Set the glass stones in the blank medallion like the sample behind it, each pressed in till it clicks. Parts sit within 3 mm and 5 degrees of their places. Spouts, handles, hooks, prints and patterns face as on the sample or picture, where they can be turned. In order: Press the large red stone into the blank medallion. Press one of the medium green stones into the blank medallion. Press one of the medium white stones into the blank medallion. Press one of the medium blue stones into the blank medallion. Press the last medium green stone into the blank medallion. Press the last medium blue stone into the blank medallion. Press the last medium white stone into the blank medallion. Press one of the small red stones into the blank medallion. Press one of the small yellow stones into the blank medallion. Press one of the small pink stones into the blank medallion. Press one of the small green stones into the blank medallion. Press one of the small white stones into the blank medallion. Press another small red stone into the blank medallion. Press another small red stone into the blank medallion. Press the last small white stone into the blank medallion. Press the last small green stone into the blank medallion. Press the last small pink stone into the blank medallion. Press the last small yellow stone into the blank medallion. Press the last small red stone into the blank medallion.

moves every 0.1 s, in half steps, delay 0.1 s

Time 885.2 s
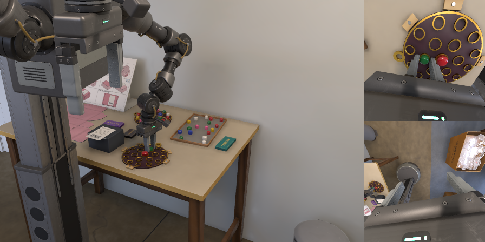C525 R469549375500600500472500404110e406472386 L463691586500600500439500421027e493588637

L500486500
L500476500
L500480500
L500490500
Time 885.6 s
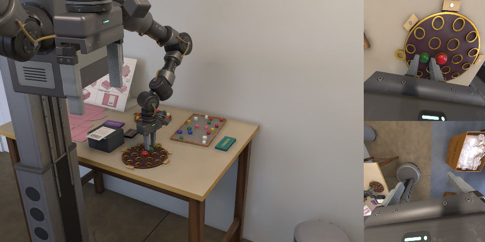C525 R469549375500600500472500404110e406472386 L463688586500600500439500421027e493587638

hold
hold
L500502500500500500473
hold
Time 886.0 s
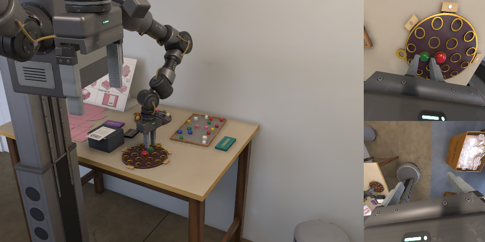C525 R469549375500600500472500404110e406472386 L464687586500600500439500421027e494586639

hold
hold
hold
L500510500
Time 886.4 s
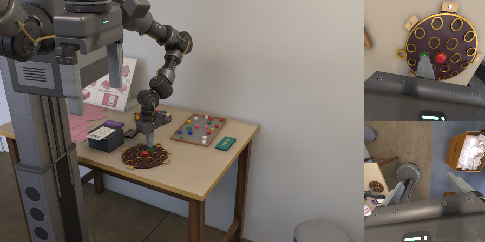C525 R469549375500600500472500404110e406472386 L463687586500600500439500421000e494586638

L500520500
L502524499
L502528499
L502532499
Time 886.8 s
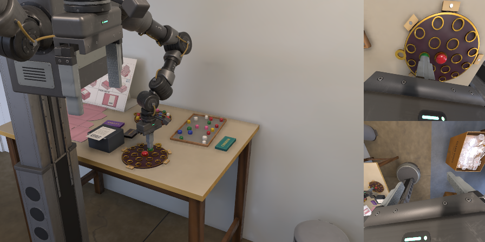C525 R468549374500600500472500404110e406472385 L463689586501600500439501421000e493587638

hold
hold
hold
L502506499
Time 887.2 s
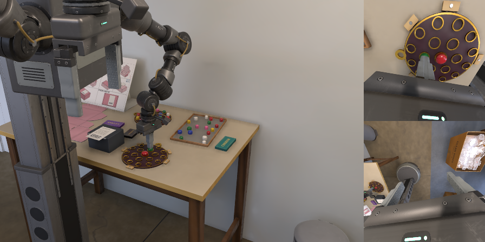C525 R468550374500600500472500404110e406472385 L463689586501600500439501421000e493587638

L508484504500500503531
L538474516e516462513
L568476531e516442523
L588486540
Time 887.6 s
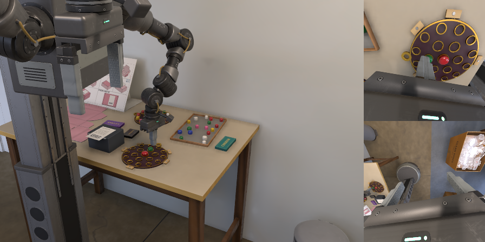C525 R469549375500600500472500404110e406472386 L469685588500600500439500421006e495583640

L594492545
L598496547
L598498547
L598500547
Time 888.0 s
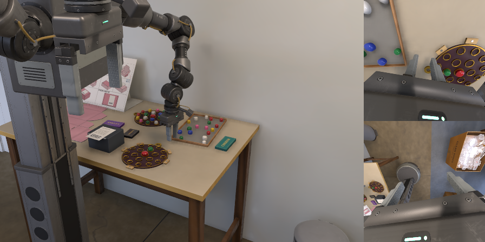C525 R469549375500600500472500404110e406472385 L490684598500600500439500421031e496572645

L597502546
L599504545
L593508544e519490488
L581510538e519494485
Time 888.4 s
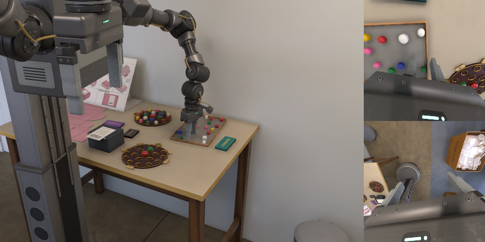C525 R469549375500600500472500404110e406472385 L512684608499600500439500421031e497567646

L565508531e514502486
L542506521e510504490
L523504510e506500495
L509502505
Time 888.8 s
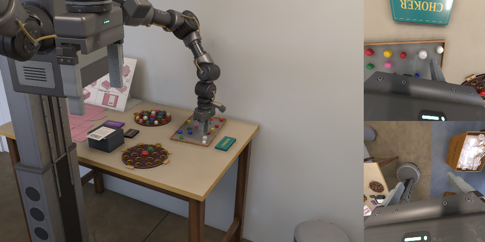C525 R469549375500600500472500404110e406472385 L524686614499600500439500421031e500567643

hold
hold
L499502498
L499504498
L500516500
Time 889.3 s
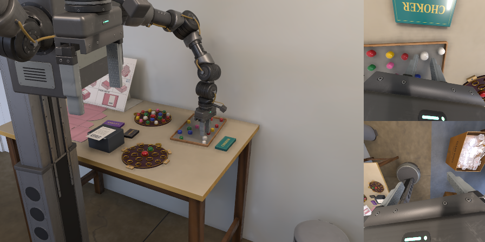C525 R469549375500600500472500404110e406472386 L525686614500600500439500421031e501567643

L498526501
L498522501
L501514502
L500506500
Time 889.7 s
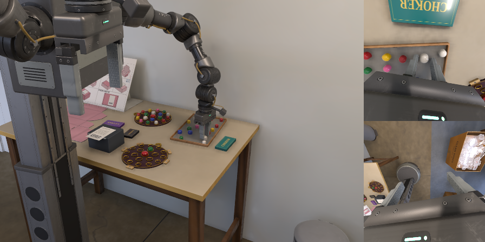C525 R469549375500600500472500404110e406472386 L524690614500600500439500421031e502569641

hold
L500498500499498498469
hold
L500500500500500500500
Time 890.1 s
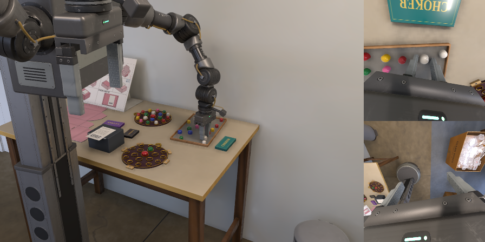C525 R469549375500600500472500404110e406472386 L525691614500600500439500420031e501570641

hold
hold
hold
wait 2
L499476498
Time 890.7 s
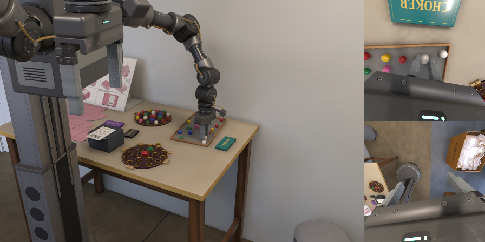C525 R469549375500600500472500404110e406472386 L524691615500600500440500420021e501570641

L493456495
L467460478
L438474457
L420486446
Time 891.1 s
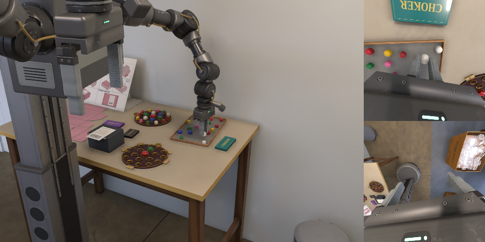C525 R469549375500600500472500404110e406472386 L521684612500600500439500420021e500566644

L413492441
L413496438e504516489
L412500437e508526481
L411502438e512534473
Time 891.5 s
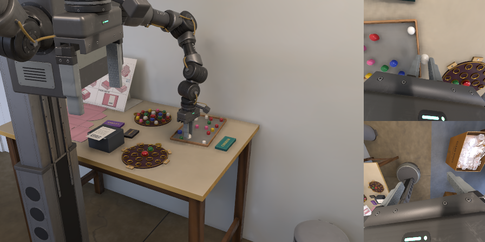C525 R469549375500600500472500404110e406472385 L503682600500600500439500420021e499568644

L408502438
L411504438
L415508440
L426508448
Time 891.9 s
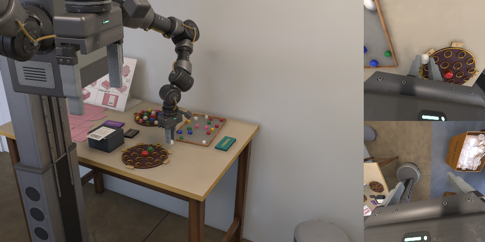C525 R469549375500600500472500404110e406472385 L483683586500600500439500420021e501577637

L442508459
L461508472
L479506486
L491502495
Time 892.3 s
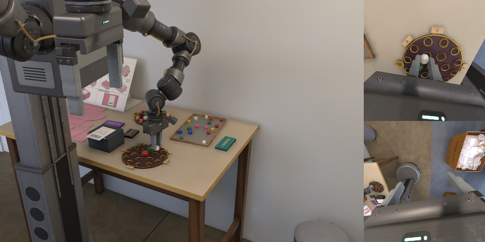C525 R469549375500600500472500404110e406472385 L471684577500600500440500420021e502587629

hold
hold
hold
L500516500
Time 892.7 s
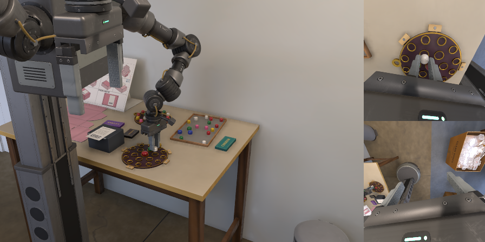C525 R469549375500600500472500404110e406472385 L469685577500600500439500420021e502588628

L500530500
L500530500
L500524500
L500522500
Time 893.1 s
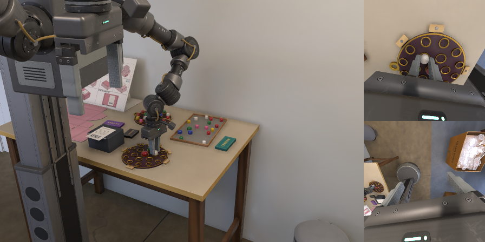C525 R469549375500600500472500404110e406472385 L469690577500600500439500420021e501590628

L500522500
L500522500
hold
hold
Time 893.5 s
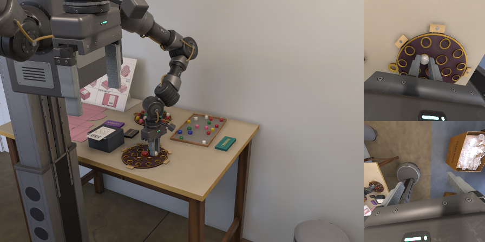C525 R468550374500600500472500404110e406472385 L469691577501600500440501420021e500591628

L500510500
L500502500500500500510
L500500500500500500506
hold
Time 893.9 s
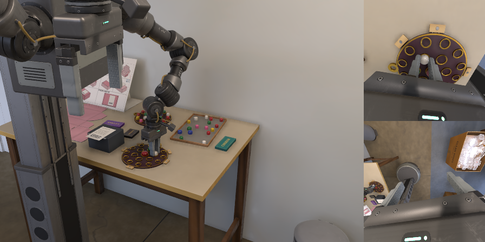C525 R469550375500600500472500404110e406472385 L469691577500600500439500420021e500591628

hold
L499496498e508496494
L499484498
L502474499
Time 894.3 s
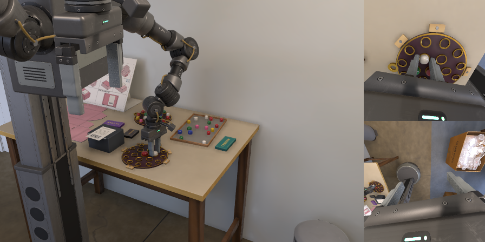C525 R469549375500600500472500404110e406472385 L469691577500600500440500420027e500591627

L501480502
L500492500
L500498500
hold
